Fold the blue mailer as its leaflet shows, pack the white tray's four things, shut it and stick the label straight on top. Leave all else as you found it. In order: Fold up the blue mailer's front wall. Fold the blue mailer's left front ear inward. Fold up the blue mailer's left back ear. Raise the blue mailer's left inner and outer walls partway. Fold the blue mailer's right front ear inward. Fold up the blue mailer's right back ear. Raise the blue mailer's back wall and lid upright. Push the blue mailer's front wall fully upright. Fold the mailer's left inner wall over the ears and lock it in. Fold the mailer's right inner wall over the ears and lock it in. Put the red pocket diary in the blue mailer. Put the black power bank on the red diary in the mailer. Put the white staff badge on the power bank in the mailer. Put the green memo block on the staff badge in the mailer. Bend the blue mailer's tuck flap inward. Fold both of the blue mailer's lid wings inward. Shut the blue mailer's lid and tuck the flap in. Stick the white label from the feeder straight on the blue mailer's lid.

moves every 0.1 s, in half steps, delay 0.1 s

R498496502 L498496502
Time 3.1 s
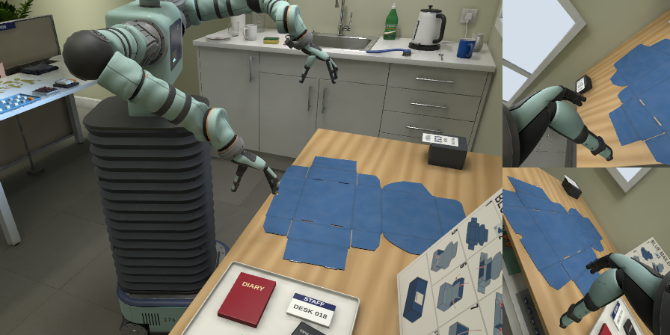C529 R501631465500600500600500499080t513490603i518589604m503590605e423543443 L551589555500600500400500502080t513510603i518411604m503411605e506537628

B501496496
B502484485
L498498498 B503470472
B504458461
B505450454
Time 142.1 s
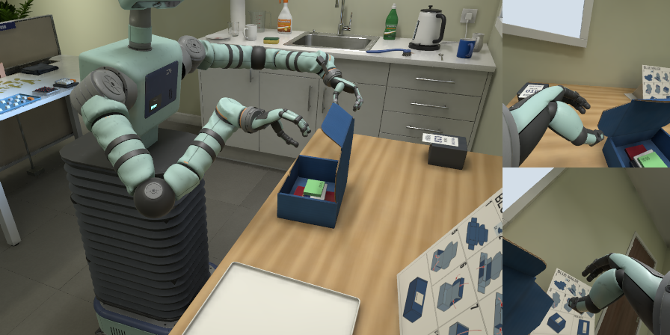C529 R528597464573557464535422448042t513512604i518567605m503567605e444622441 L575609554481558420403500523043t513488604i517433605m503432605e505591643

R505512430545488515500e466490468 L505500488500498500500
R520518451547476513500e469480462 L505502488500496500500
R528520468545468511500 L505502488
R534518478545464511500 L503500488
R535518484545462509500 L503500488500498500500
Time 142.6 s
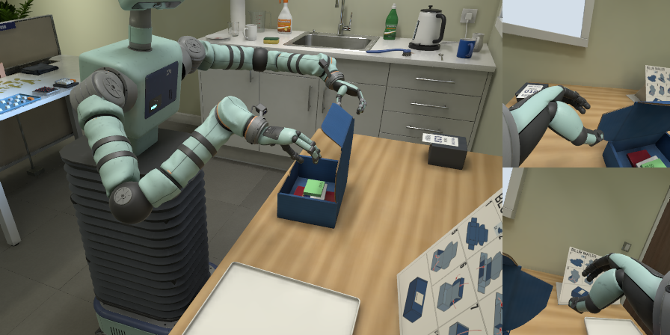C529 R532603451566575506557455431042t513512604i518567605m503567605e434619431 L577611551483558420402500521043t513488604i517433605m503432605e507592641

R537520489543462509500 L505500490
R539522489543462509500 L505500490500498498500
R541522487544462507500 L505500488
R541524487544462507500 L505500488498498500500
R539522491542464507500 L505500490
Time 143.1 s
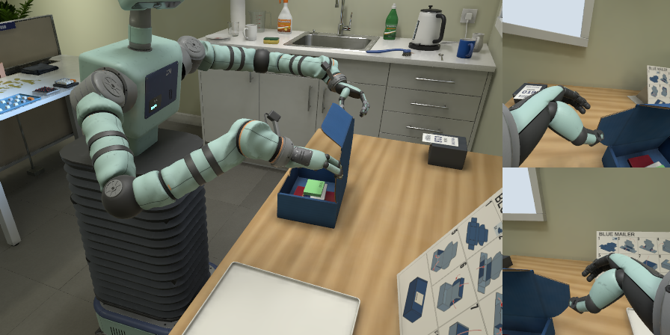C529 R544610449545564562585492447042t513512604i518567605m503567605e435611427 L579612547485557420402501519043t513488604i517433605m503432605e509593637

R524512496526478504500 L500500494
hold
L496496502
hold
hold
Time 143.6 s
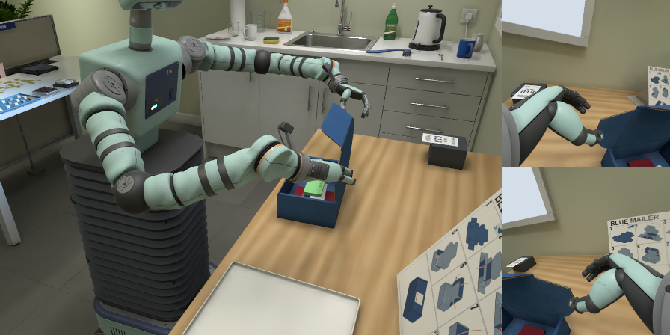C529 R547612448537557573589499455042t513512604i518567605m503567605e439610429 L580612546485557419402501519043t513488604i517433605m503432605e509593636

hold
R500498502
R500498502
R498498502
hold
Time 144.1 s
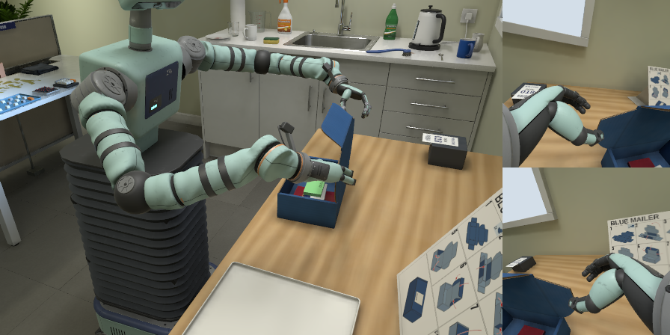C529 R547612449537557573589499455042t513512604i518567605m503567605e439611429 L580612546485557419402501519043t513488604i517433605m503432605e509594636

hold
hold
Le501514492
Le497538484
L498496500e496556476
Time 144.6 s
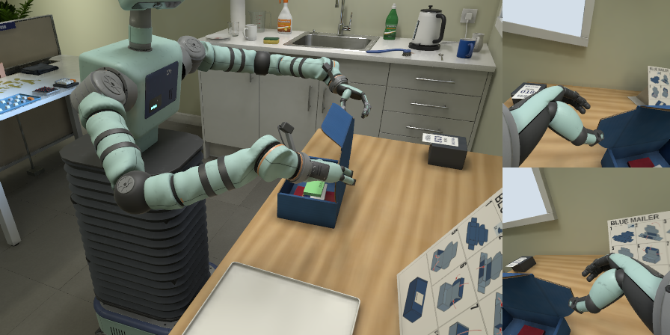C529 R547612449537557573589499455042t513512604i518567605m503567605e439611429 L580612546485557419402501519043t513488604i517433605m503432605e509595636

Le494564468
Le493564461
Le491560455
Le492556449
Le495538462
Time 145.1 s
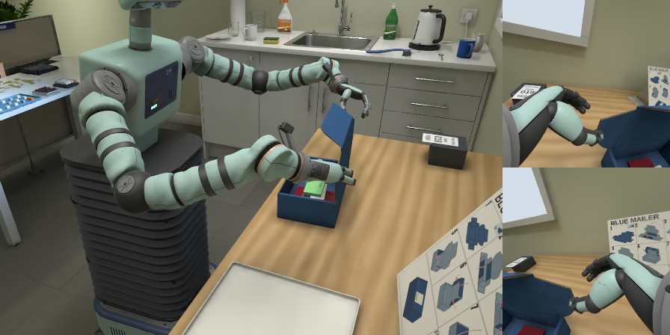C529 R547612449537557573589499455042t513512604i518567605m503567605e439610429 L580612546485557419402500519043t513488604i517433605m503432605e507611628

hold
hold
R498498504 L496496500
R501506514 L495506490
R506514525 L492514477
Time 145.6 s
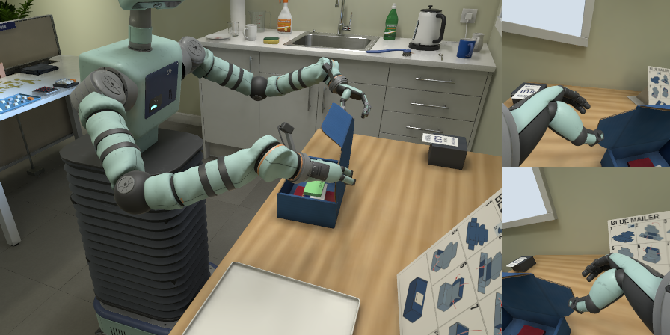C529 R547613449537557573589499455042t513512604i518567605m503567605e439611429 L580612546485557419402501519043t513488604i517433605m503432605e506616624

R508518529 L492518471
R508518529 L492520471
R508518529 L490518471500500498500
R506516529 L490516473
R503508518 L493508483
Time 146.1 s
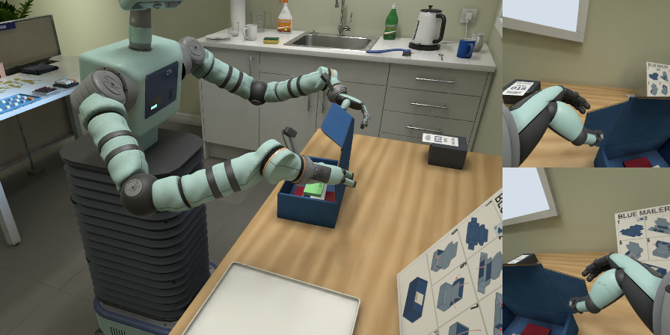C529 R550619457537557573589499455042t513512604i518567605m503567605e441615433 L578619537485557419402501519043t513488604i517433605m503432605e505619619

L496500496
hold
hold
hold
hold
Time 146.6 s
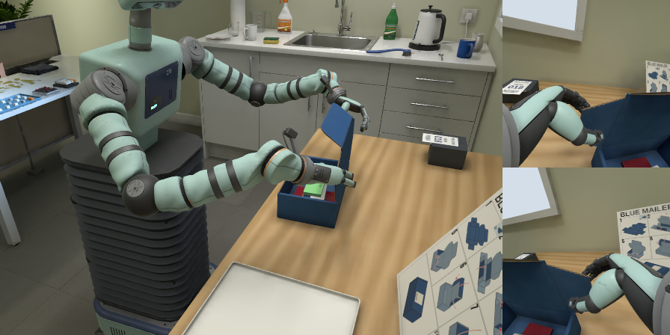C529 R551619458537557573589499455042t513512604i518567605m503567605e441615433 L578619536485557419402501519043t513488604i517433605m503432605e505620618

R498494500 L498496502
L498496504
hold
hold
hold
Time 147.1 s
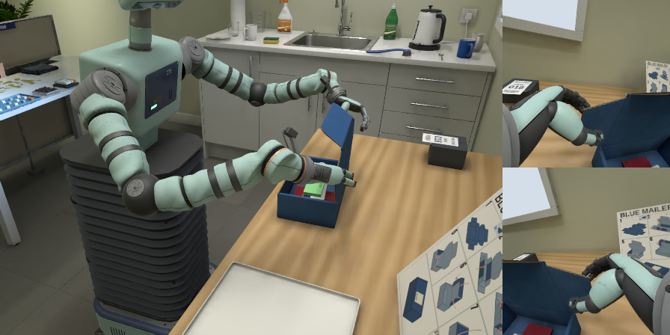C529 R551619458537557573589499455042t513512604i518567605m503567605e442615433 L578619537485557419402501519043t513488604i517433605m503432605e505620619

Rt500505500i500495500m500495500 Lt500495500i501505500m500505500
hold
Rt500505500i500495500m500495500 Lt500495500i500505500m500505500
Rt500504500i500495500m500495500 Lt500496500i500505500m500505500
Rt499503500i500495500m500495500 Lt500496500i500505500m500505500
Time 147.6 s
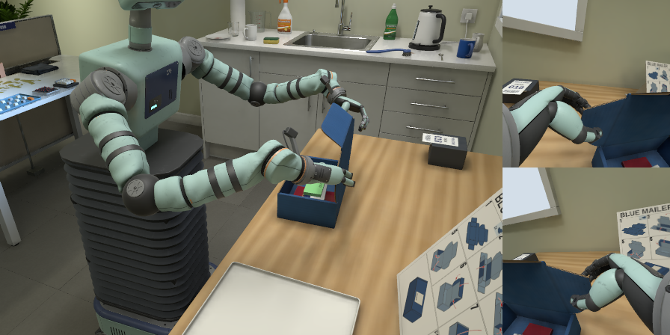C529 R551619458537557573589499455032t513517604i518562605m503562605e442615433 L578619537485557419402501519033t513484604i518438605m503438605e505620619

Rt499503500i500495500m500495500 Li500505500m500505500
Rt500503500i500495500m500495500 Lt500496500i500505500m500505500
Rt500503500i500495500m500495500 Lt500496500i500505500m500505500
Rt500504500i500495500m500495500 Lt500496500i500505500m500505500
Rt500504500i500495500m500495500 Lt500496500i500505500m500505500
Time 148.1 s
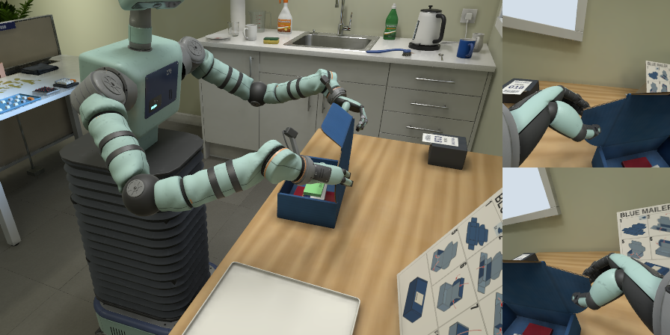C529 R551619458537557573589499455020t513521604i518554605m503554605e442615433 L578619537485557419402501519020t513478604i518446605m503446605e505620619

Rt500504500i500495500m500495500 Lt499496500i500505500m500505500
Rt500504500i500494500m500495500 Lt499496500i500505500m500505500
Rt500504500i500494500m500495500 Lt500496500i500506500m500505500
Rt500504500i500494500m500495500 Lt500495500i500506500m500505500
Rt500504500i500494500m500495500 Lt500495500i500506500m500506500
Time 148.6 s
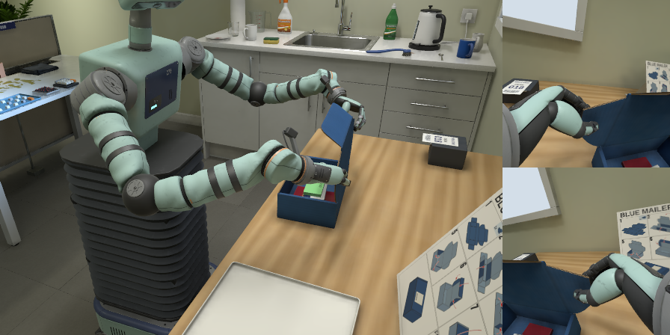C529 R551619458537557573589499455007t513527604i518546606m503546605e442615433 L578619537485557419402501519007t513473604i518453606m503453606e505620619

Rt500504500 Lt500495500
Rt500504500m500499499 Lt500495500m500501499
Rt500502499i500497499m500498499 Lt500495498i499504498m500502498
Rt501507497i499495498m500497498 Lt501491496i499507497m500504497
Rt501512496i499492497m500495498 Lt502487494i499509496m501506497
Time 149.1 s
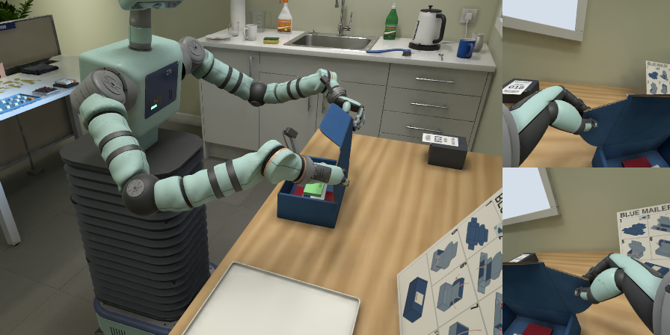C529 R551619458537557573589499455001t513529605i518541605m503543605e442615433 L578619537485557419402501519000t513469605i518458605m503456605e505620619

Rt501514495i499492496
hold
Rm501496498 Lt501488496m500505498
Ri499492497
hold
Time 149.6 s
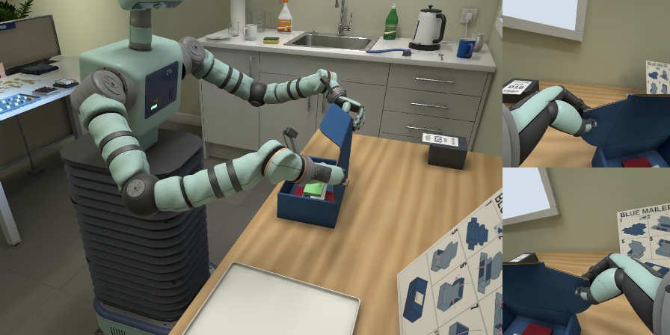C529 R551619458537557573589499455000t513530604i518541605m503542605e442615433 L578619537485557419402501519000t513469604i518458605m504456605e505620619

R490496505500510500500 L490496501502492500500
R477498514500524500500 L474498502502476500500
R468498524500532500500e473532506 L462498501500468500500
R470498530500536500500e483540519 L458498497498466500500
R476498532502536498500 L461500491498464500500
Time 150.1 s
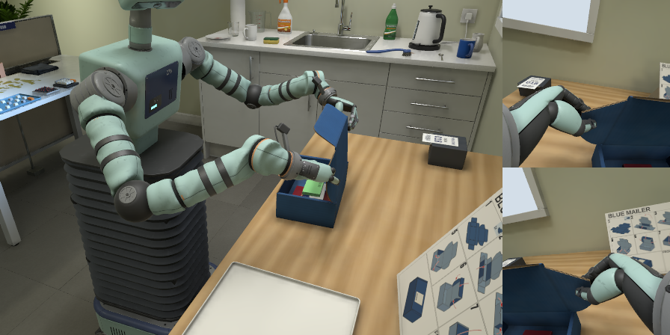C529 R545619461552558562577499436000t511531604i519540605m504543605e436620434 L572619538503558419400501497000t510468604i518458605m503456606e500625622

R481500535502536498500t504512496m500494497 L463500485498464500500t505488496
R483502541500536498500 L462502477498464500500
R486504549500536498500i498490496 L460504471498464500500
R488506553500536498500t503512496m500497499 L458506467498464500500
R492510554500534498500 L461510463498464498500
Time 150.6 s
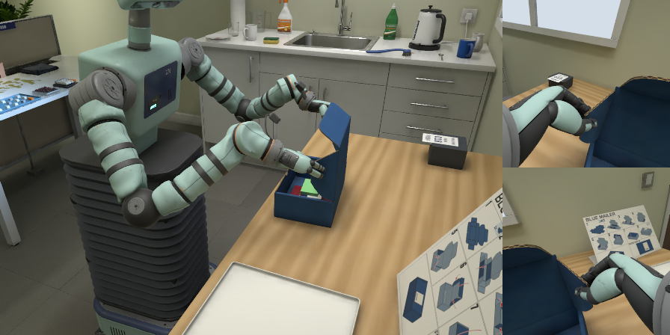C529 R541620468570556543553498415000t514530604i519543606m503540604e436630443 L564620534529557423406502466000t514468604i518456606m504458605e493634613

R492514552500530496500e519534570 L462516465498468496500
R488522549500524494500e504530556 L462522471498478496500t499488496i498513495m500504498
R483530541500512494500e487528535 L463532481496488496500
R480538533498502494500e471522512 L465538491496498496500
R478542525498496494500 L468542500496504494500
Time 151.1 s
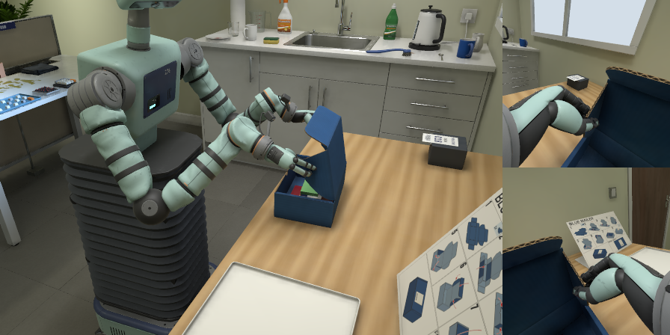C529 R535625477583551522530494405004t516529604i520548607m503543606e435642459 L554625531551552432418506443004t515469604i516450607m503454606e481645601

R481544519498494494500 L474546502496506494500
R481548515498492494500 L478548504496506494500e475512542
R483550509498492494500t499514496i496483494m501495497 L483548509496504496500e479508543
R490540505500494496500 L491540507496504498500
hold
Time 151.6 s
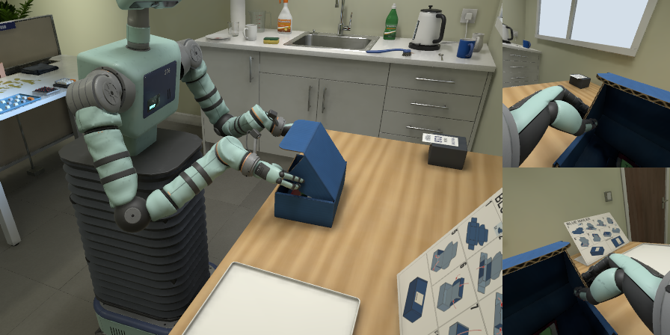C529 R529635478587545522530489405004t514529604i518547607m503544606e424645457 L549635534555546430418511443004t513469604i516451607m503454606e473648611

L498508498
Lt502487495
L500504496
Rt501508498i500492498m500497499
Rt501500500i500501500m500499500
